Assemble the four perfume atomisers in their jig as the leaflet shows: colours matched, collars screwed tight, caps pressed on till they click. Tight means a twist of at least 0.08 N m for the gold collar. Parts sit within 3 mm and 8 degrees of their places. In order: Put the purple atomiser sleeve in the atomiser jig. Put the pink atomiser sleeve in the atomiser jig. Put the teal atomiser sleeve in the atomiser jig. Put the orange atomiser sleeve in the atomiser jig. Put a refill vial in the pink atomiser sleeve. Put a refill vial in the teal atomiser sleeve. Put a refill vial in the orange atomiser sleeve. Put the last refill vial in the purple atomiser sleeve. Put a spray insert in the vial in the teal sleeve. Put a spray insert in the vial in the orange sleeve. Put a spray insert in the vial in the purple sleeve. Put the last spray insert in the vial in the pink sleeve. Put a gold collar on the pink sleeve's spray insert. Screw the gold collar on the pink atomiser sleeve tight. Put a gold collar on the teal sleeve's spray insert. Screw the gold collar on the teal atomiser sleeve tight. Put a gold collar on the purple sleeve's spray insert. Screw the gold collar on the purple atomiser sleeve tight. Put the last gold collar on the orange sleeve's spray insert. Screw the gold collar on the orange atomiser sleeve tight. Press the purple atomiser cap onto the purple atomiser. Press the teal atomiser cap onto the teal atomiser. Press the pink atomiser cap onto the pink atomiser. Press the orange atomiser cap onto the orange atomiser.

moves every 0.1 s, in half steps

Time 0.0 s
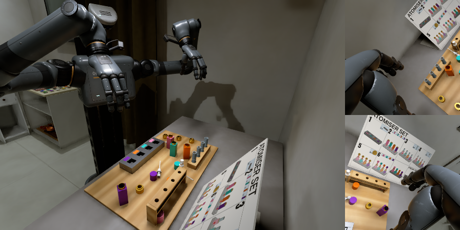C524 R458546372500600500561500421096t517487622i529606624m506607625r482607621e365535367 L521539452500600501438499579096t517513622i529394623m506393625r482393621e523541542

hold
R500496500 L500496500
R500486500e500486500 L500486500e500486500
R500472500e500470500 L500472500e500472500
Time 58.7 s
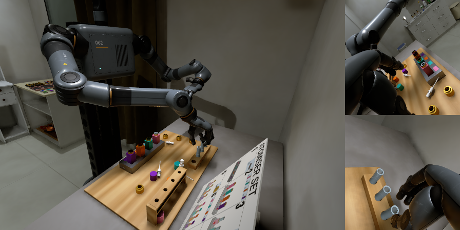C524 R531600401499600499599501516028t517524623i525568625m506569625r487540566e420540382 L518581456481594471551534579096t517513622i529394623m506393625r482393621e491558557

R500524500
R499528503
R498526501t500502500i500496500m500497500
R499516498t500504500i499494500m500495500
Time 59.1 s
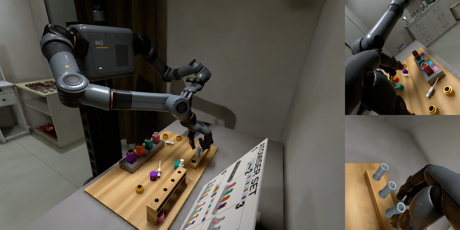C524 R531606401499600499599501516027t517525623i525568625m506568625r487540566e421542383 L518581456481594471551534579096t517513622i529394623m506393625r482393621e491558557

R500506500i499494500m500495500
Rt500504501i499493500m500495500
Ri499493500m500495500
Rt500504500i499493500m500495500
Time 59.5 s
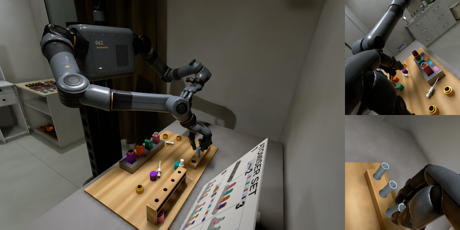C524 R531606401499600499599501516013t517529624i524558625m506561625r487540566e421543384 L518581456481594471551534579096t517513622i529394623m506393625r482393621e491558557

Rt500506500i499493500m500494500
Rt500502499i500497499m500497499
Rt501512496i499493497m500495497r500500499
Rt502523492i499489495m500491495r500500497
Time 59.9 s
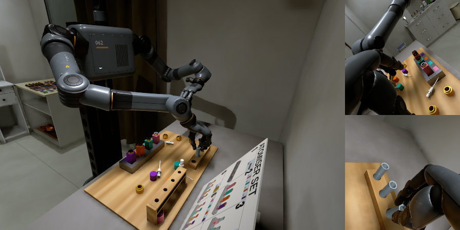C524 R531606401499600499599501516009t517531624i524555625m506558624r487541566e421543384 L518581456481594471551534579096t517513622i529394623m506393625r482393621e491558557

Rt503531488i499486494m500488494
Ri499486494m500487494r500500497
Rm500486493r500500497
Ri499485494
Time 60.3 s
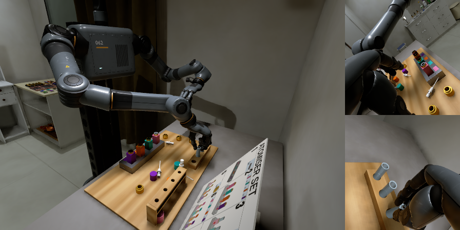C524 R531606401499600499599501516007t516533623i524554625m506559625r487541562e421543384 L518581456481594471551534579096t517513622i529394623m506393625r482393621e491558557

R499496498r500500497
R499478498
R497460499i499487494m500485492r500501497
R485456501t504527489i499490495
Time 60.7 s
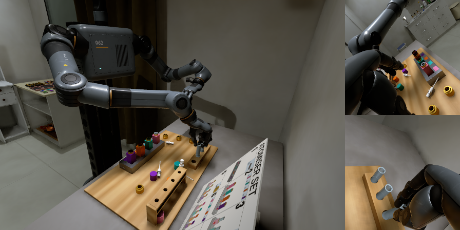C524 R531601401499600499599501516005t516534623i524551624m506559625r487541559e420541382 L518581456481594471551534579096t517513622i529394623m506393625r482393621e491558557

R467460506500498500500
R437464509501494497500m500484492r500501498e444488460
R411464512501492497500
R395464516502490499500
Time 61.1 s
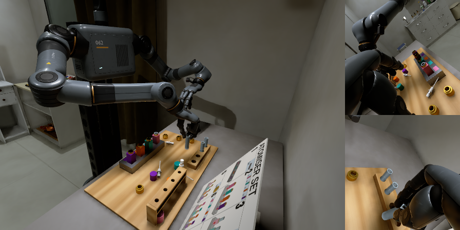C524 R518593403501600499598499520005t516534623i524551623m506559625r487542557e408539374 L518581456481594471551535579096t517513622i529394623m506393625r482393621e491558557

R390466516502490499500
R390466516501490497500
R390470519502490499500
R391472518502490499500
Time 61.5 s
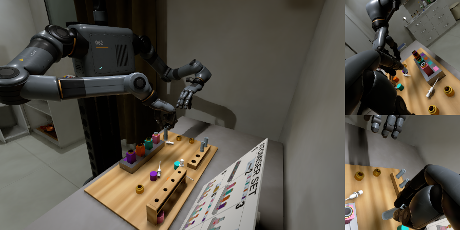C524 R492585408504600500596497528005t516534623i524551623m506559625r486542556e386536368 L518581456481594471551535579096t517513622i529394623m506393625r482393621e491558557

R395478516502490499500
R415490512502490499500
R443500508t505527488i499491496m500483491r500501500
R473504505
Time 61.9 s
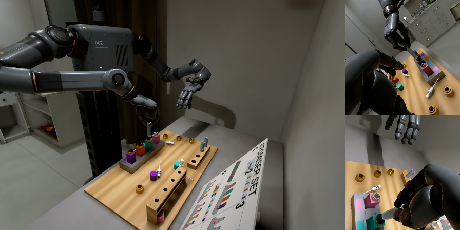C524 R475583410505600500594495532005t517534623i524551624m506559625r486543556e369530367 L517580456481594471551534579096t517513622i529394623m506393625r482393621e491558557

R494502501501498502500
hold
R500500500
hold
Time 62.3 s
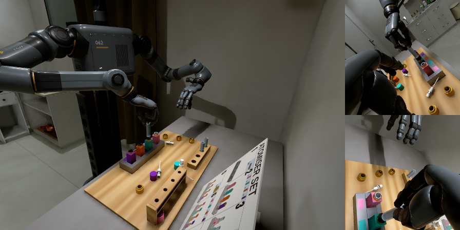C524 R475583410504600501594496533004t518535623i524552624m506559625r486543556e368529367 L518581456481594471551534579096t517513622i529394623m506393625r482393621e491558557

hold
hold
R500500500
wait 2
R498510505493500499500t503525489i499491496
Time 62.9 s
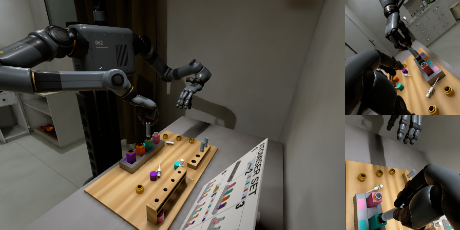C524 R475584410505600500594496533004t518535623i524552624m506559625r486543556e368529367 L518581456481594471551534579096t517513622i529394623m506393625r482393621e491558557

R499518510486500499500
R500522509488500500500
R500522504493500499500
R500514500
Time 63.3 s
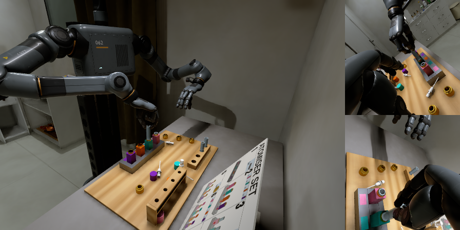C524 R475588412505600493594498534004t518535623i524552624m506559625r486543556e369534368 L518581456481594471551534579096t517513622i529394623m506393625r482393621e491558557

R498504501
hold
hold
R500514500t502525490m500482490
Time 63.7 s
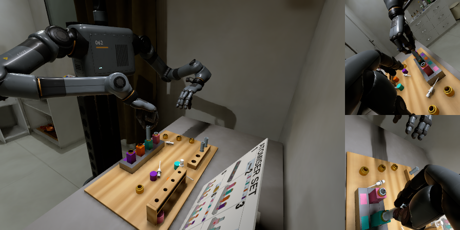C524 R475589412505600492594498534004t518535623i524552624m506559625r486543556e369534368 L518581456481594471551534579096t517513622i529394623m506393625r482393621e491558557

R500530500
R500540500
R500544500
R500542500e501514506
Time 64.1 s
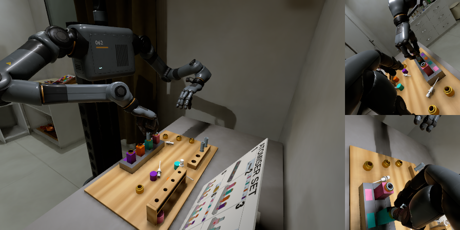C524 R475598412505600493594498534005t517534623i524552624m506559625r486543556e369538370 L518581456481594471551534579096t517513622i529394623m506393625r482393621e491558557

R500534500
R502518499
R500506500
Rt502526489i499493497
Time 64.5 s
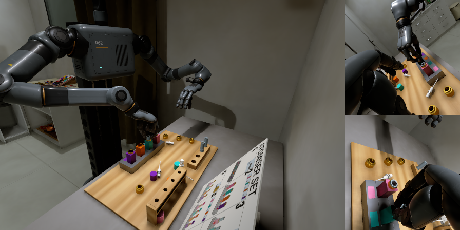C524 R475600412505600493594497534005t517534623i524551623m506559625r486543556e369540371 L517580456481594471551534579096t517513622i529394623m506393625r482393621e491558557

hold
Rt502520493i500495498m500486493
Rt501507498i500498499m500495498
Rt500499500i500501500m500501500
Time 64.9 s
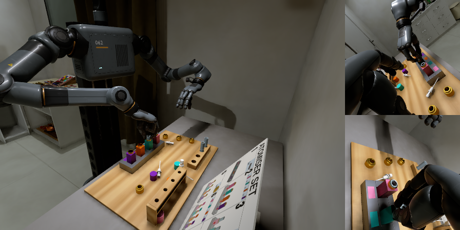C524 R475600412505600493594497534006t517533623i524551623m506559625r486543556e369540371 L517581456481594471551534579096t517513622i529394623m506393625r482393621e491558557

R499504498t500499500i500501500
Rt500499500i500502500m500502500
Rt500499499i500503500m500503500
Rt500495499i501509500m500506500r500499502
